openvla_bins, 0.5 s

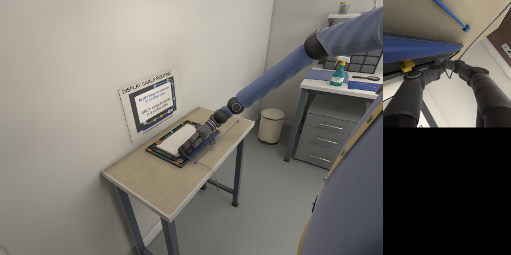R -44 112 978, -74 64 -19, 17 -10 -98, 11, tips 0 -14 179, 15 -2 168, -15 40 178. Base. Camera 1468, -5 -85 -52

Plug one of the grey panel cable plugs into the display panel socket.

127 121 125 128 128 128 0 128 128 128 128 128 127 128 128 128 128 128 128
